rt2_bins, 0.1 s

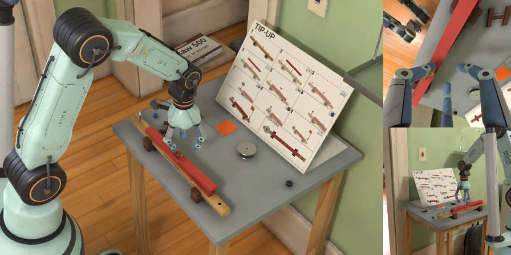R 382 114 94, 0 0 -100, 95 31 0, 47, tips 0 -35 147, 26 15 147, -26 15 147. Base. Camera 1 -1025 1274, 24 69 -68, 94 -33 0

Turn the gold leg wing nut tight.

0 133 126 128 128 128 144 174 128 128 128 128 128 128 128 128 128 128 128 128
